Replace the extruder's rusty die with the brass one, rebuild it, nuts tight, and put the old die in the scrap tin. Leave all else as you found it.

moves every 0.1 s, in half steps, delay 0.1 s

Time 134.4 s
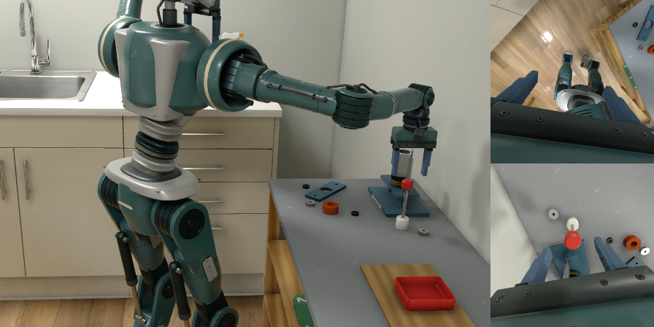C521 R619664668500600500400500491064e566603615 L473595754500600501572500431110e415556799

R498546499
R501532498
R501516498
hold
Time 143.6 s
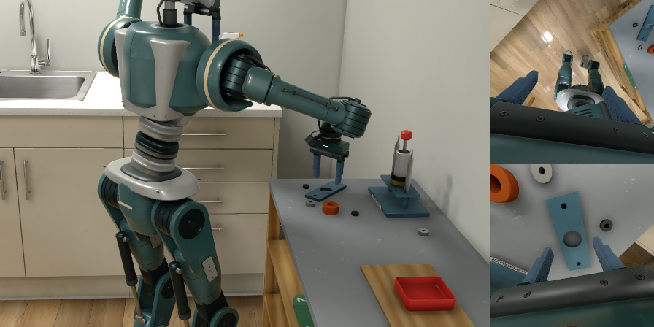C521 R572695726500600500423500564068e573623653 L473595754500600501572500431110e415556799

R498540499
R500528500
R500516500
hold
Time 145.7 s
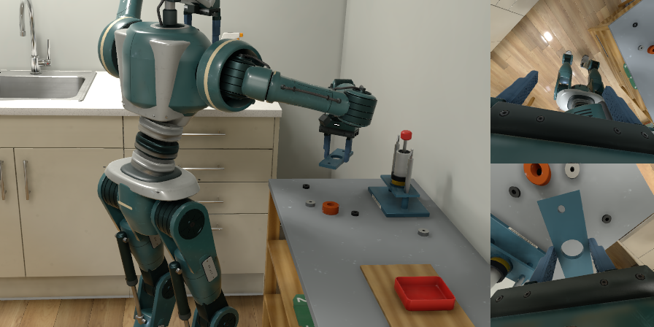C521 R580669724500600500410500543053e576610648 L473595754500600501572500431110e415556799

R561418481500472500500
R567424477500472500500
R571430475500472500500
R577436474498472499500
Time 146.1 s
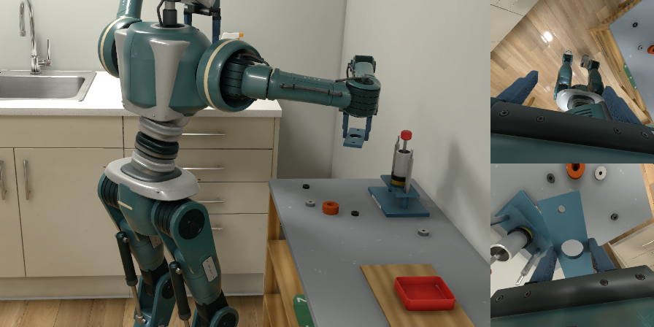C521 R594652719500600501403500522053e577603646 L473595754500600501572500431110e415556799

R582444472498472499500
R586450473500474500500
R589464472500476500500
R586482473498478499500
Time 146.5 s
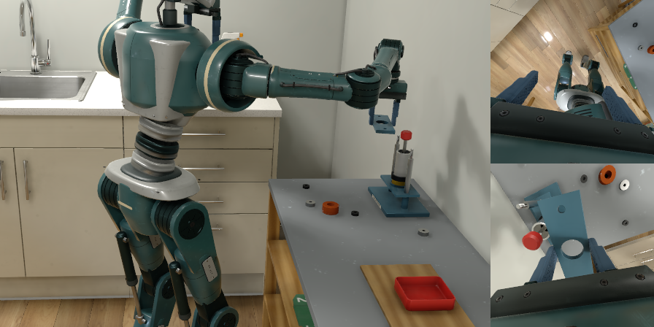C521 R612640713499600501400499502053e577598648 L473595754500600501572500431110e415556799

R565506478498484499500
R539522486499488497500
R516520493
hold
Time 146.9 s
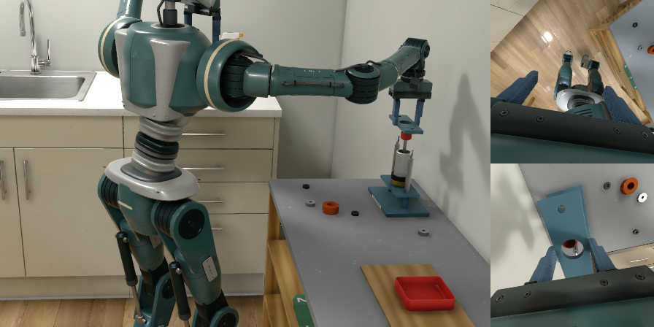C521 R624642709500600500400500491053e577599651 L473595754500600501572500431110e415556799

hold
hold
hold
R500508500
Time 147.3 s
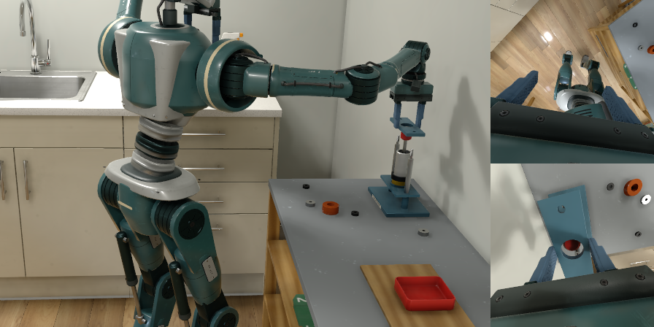C521 R624642709500600500400500491053e577599651 L473595754500600501572500431110e415556799

R500520500
R501536498
R500546500
R500542500
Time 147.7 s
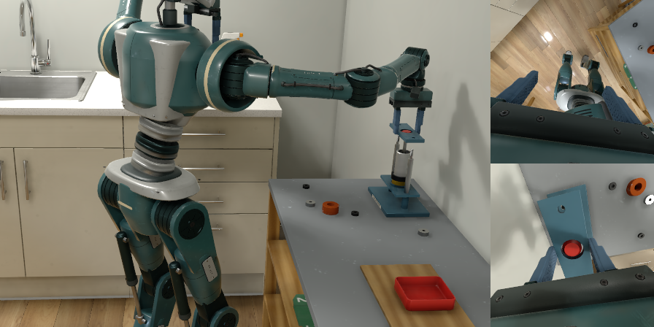C521 R624650709500600500400500491053e577601651 L473595754500600501572500431110e415556799

R500534500
R500528500
R498522499
R500510500
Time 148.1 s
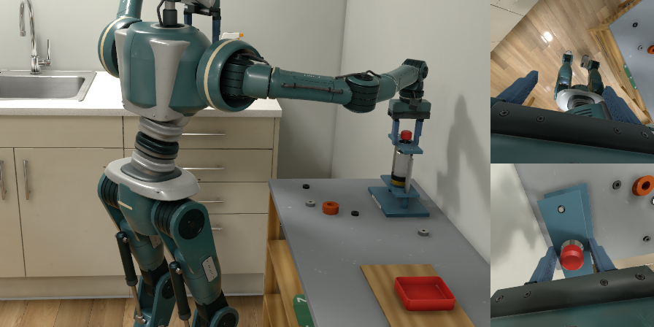C521 R624656709500600500400500491053e577604651 L473595754500600501572500431110e415556799

R500502500
hold
hold
R500506500
R500514500
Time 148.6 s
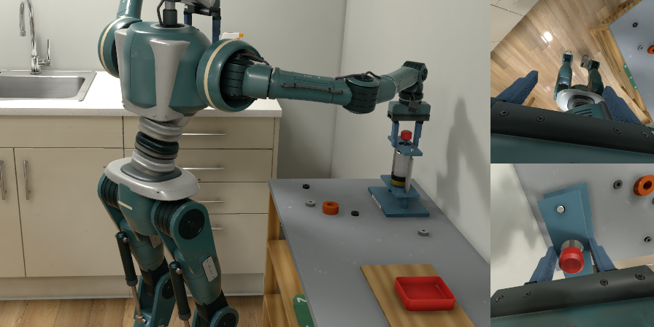C521 R624657709500600500400500491053e577604651 L473595754500600501572500431110e415556799

R500518500
R500514500
R500508500
hold
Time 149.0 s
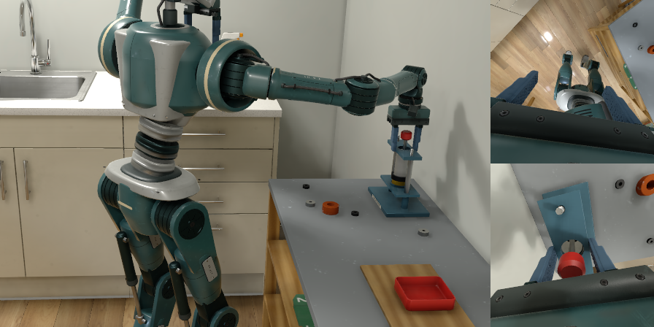C521 R624660709500600500400500491053e577606651 L473595754500600501572500431110e415556799

hold
hold
R500504500499498502515
hold
R500502500500500500500
